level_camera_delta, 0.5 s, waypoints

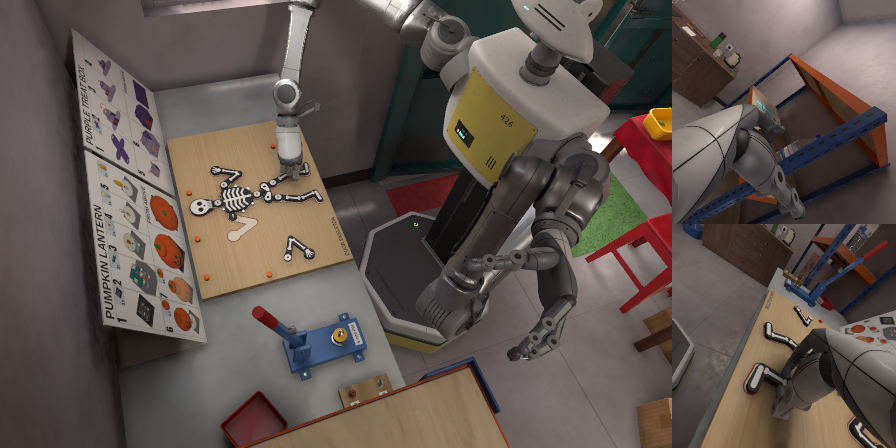R -11 1084 837, 0 100 -5, 10 -5 -99, 7, tips 17 33 122, 18 66 124, 7 48 68, -11 47 60. L 267 533 224, -92 3 -39, -39 -7 92, 104, tips 9 10 133, 25 -112 135, 7 -113 135, -11 -113 131. Base. Camera 1108, 9 85 52, 99 -11 0

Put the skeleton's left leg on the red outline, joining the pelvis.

R500500500500500500509t499494500i499507500m500499511r500497510 L500500500500500500500 B500500500
